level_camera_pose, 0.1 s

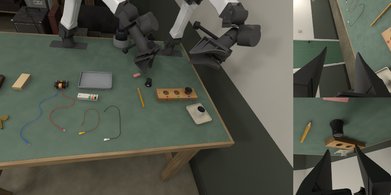R 76 482 602, 57 76 -33, 49 1 87, 52. L 225 328 516, -71 42 -57, 30 91 30, 60. Camera 1427, 12 75 65, 99 -15 0
R519621400557576467549501587052 L556582379429542443530591530060

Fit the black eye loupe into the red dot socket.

R520625398556577468549501587043
